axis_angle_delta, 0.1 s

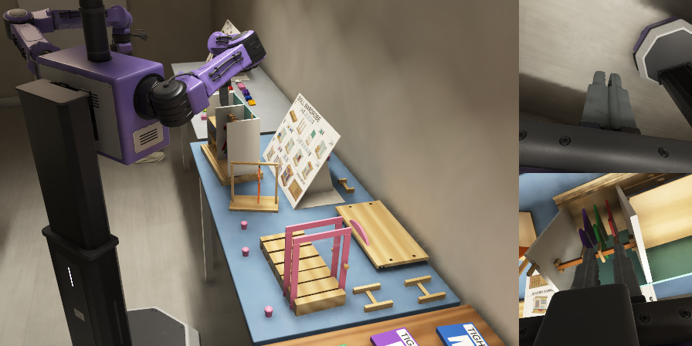R 553 -21 289, 2 -2 -100, 70 72 0, 20. L 444 371 348, 0 0 -100, -50 -87 0, 4. Base. Camera -804 -1130 962, 72 50 -49, 58 -82 1

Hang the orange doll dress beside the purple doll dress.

right position: -1.8 -3.7 1.7; rotation: 0.02 0.01 -1.00 20.4; gripper: 2.1
left position: 0.0 0.0 0.0; rotation: 0.80 -0.59 -0.02 0.1; gripper: 0.7
